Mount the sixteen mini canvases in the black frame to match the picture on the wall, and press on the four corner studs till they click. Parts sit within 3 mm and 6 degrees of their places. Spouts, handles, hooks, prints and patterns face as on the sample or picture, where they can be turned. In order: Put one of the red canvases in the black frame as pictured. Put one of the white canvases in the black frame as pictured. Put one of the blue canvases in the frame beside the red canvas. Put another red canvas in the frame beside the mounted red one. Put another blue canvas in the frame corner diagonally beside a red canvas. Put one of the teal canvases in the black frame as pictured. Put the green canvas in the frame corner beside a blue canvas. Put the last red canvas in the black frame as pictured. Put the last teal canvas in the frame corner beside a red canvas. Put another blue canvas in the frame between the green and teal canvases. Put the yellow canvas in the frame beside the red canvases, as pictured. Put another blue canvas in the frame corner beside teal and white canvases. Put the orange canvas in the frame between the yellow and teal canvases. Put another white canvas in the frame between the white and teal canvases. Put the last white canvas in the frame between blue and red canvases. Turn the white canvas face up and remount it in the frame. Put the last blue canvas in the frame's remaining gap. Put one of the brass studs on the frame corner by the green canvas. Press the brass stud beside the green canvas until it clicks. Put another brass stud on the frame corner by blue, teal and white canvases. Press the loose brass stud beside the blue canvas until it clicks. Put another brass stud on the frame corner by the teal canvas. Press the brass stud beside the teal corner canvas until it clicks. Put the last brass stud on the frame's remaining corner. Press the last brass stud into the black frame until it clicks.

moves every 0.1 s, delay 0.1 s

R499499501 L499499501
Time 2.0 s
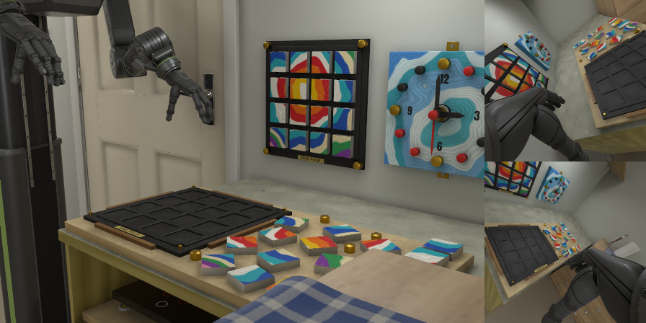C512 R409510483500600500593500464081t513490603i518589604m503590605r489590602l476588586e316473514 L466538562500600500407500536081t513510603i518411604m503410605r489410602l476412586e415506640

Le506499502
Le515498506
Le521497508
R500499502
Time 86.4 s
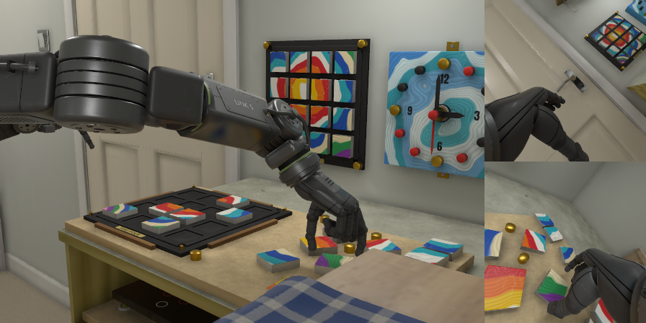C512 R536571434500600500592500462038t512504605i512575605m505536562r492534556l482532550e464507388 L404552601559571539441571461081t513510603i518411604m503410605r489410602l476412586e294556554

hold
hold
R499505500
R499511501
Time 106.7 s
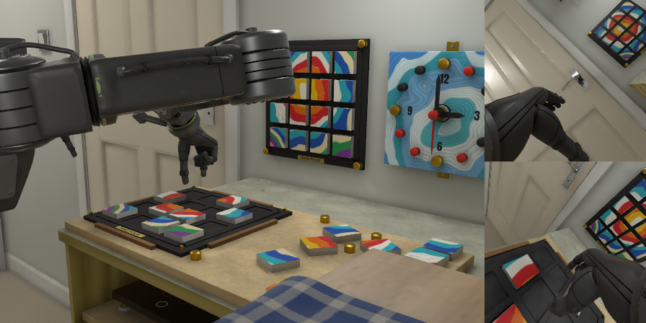C512 R476561512500600500546500589036t513506605i513572605m505537562r491534555l482533550e506504428 L399552575547571552452571448081t513510603i518411604m503410605r489410602l476412586e306556502

R508500494500504500500t499498500i500502500
R518501488500509500500
R532502479500515500500e508500480
R544503472500521500500e508491475
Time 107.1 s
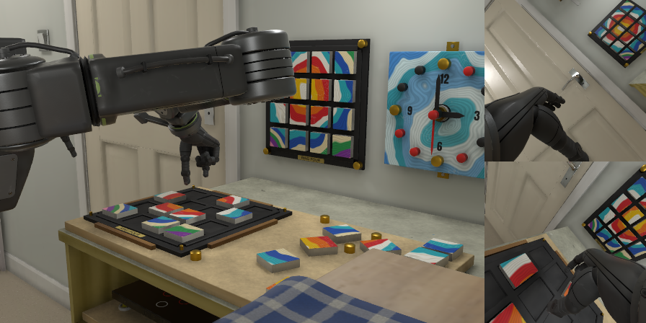C512 R479562510500600500551500586038t512504605i513574605m505537562r491534555l482533550e508504425 L399552575547571552453571447081t513510603i518411604m503410605r489410602l476412586e306556502

R553504467500526500500e507483472
R560504463500529500500e506482470
R563502461500531500500e505482469
R565501460500532500500e504484470
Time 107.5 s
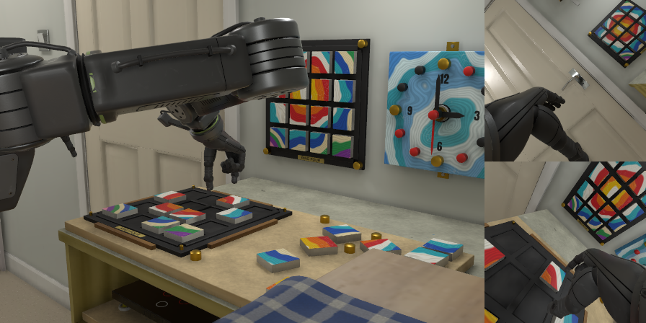C512 R495563500500600500572500569039t512504605i513574605m505537562r491534555l482533550e510499415 L399552575547571552453571447081t513510603i518411604m503410605r489410602l476412586e306556502

R566499459500533499500e504490470
R566499459500533499500e503494473
R565500459499532499500e501492478
R566499460499532499500e501494480
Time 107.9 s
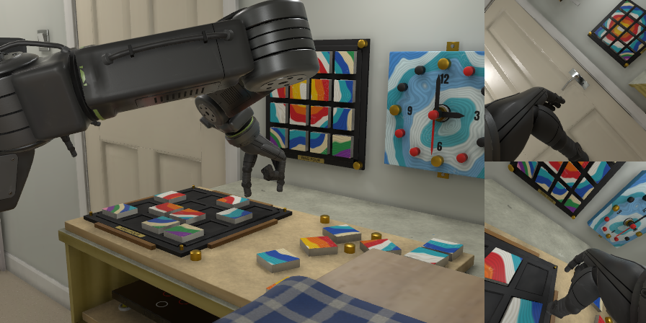C512 R516563488500600500592500540039t512504605i513574605m505537562r491534555l482533550e511497406 L399552575547571552453571447081t513510603i518411604m503410605r489410602l476412586e306556502

R566499460499532500500e501497484
R566499459500533500500e502503486
R566499459500533499500e501503490
R566499459500533499500
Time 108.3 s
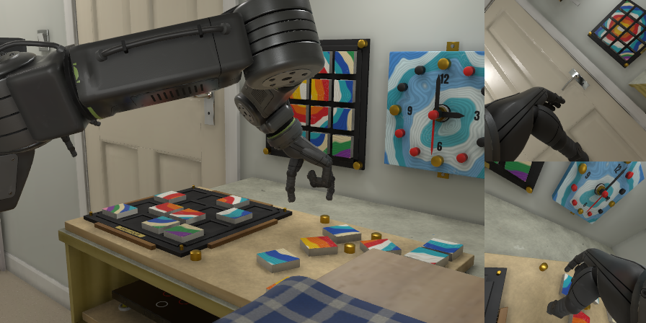C512 R537563476499600500600501506039t512504605i513574605m505537562r491534555l482533550e512496401 L399552575547571552453571448081t513510603i518411604m503410605r489410602l476412586e306556502

R565499460500532499500
R565499460500532499500
R565499460499532499500
R564500460499532499500e501511518
